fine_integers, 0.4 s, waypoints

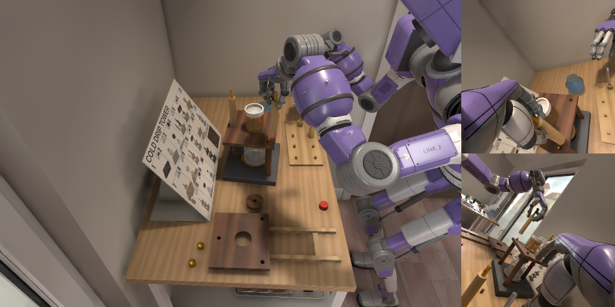R 408 -292 197, 37 47 -80, 50 63 60, 76, tips 15 1 125, 24 92 126, 6 92 126, -10 40 66. L 531 1 313, 0 0 -100, -61 79 0, 17, tips 15 -29 124, 24 -61 125, 7 -61 125, -10 -40 63. Base. Camera 586 770 827, 8 -73 -68, -100 -6 -5
40762,-29227,19658,9193,26409,8822,7592,1479,115,12458,2396,9188,12562,580,9227,12574,-1010,4041,6607,53102,85,31328,10079,-29712,14,1686,1468,-2934,12418,2392,-6099,12531,652,-6142,12503,-995,-4027,6292,0,0,0

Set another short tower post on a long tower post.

40772,-29239,19661,9192,26411,8820,7595,1466,127,12460,2395,9207,12561,578,9244,12574,-1008,4041,6617,54472,1295,29776,10125,-29737,-4,1348,1483,-3188,12359,2358,-5918,12481,646,-6050,12536,-997,-4028,6282,0,1,0
